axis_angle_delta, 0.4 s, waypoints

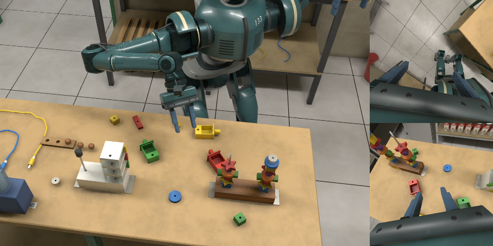R 405 -335 168, 59 0 -80, 1 -100 0, 46. L 272 315 376, 0 0 -100, 0 -100 0, 110. Base. Camera 1172 -633 1114, -62 24 -75, 36 93 0

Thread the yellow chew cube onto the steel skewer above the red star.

right position: -11.6 -8.8 -3.5; rotation: -0.04 0.32 0.95 9.9
left position: 0.0 0.0 0.0
